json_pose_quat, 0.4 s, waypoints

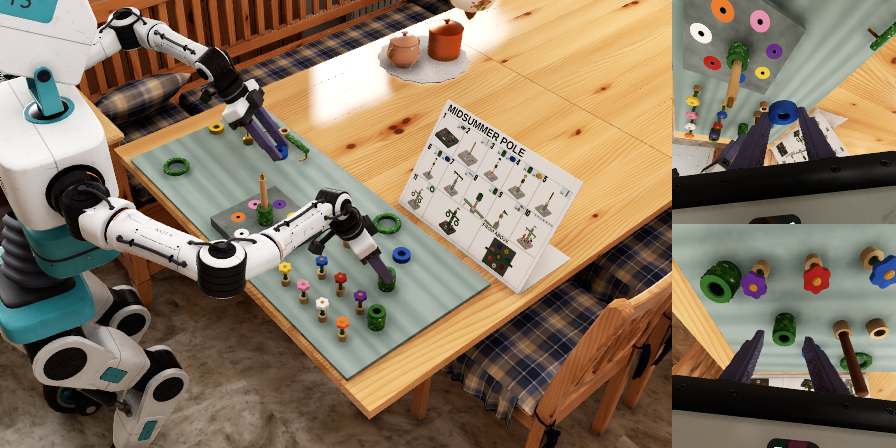R 600 -449 86, 45 -7 -89, 15 99 0, 60. L 543 -93 216, 39 -40 -83, 72 69 1, 42. Base. Camera -152 -1432 1351, 40 62 -68, 84 -54 0
{"right": {"position": [0.600, -0.449, 0.086], "rotation": [0.234, 0.074, 0.969, -0.018], "gripper": 0.060}, "left": {"position": [0.543, -0.093, 0.216], "rotation": [0.272, 0.377, 0.878, -0.111], "gripper": 0.042}, "base": [0.000, 0.000, 0.000]}

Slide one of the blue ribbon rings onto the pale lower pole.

{"left": {"position": [0.480, -0.126, 0.238], "rotation": [0.263, 0.431, 0.854, -0.129], "gripper": 0.036}}
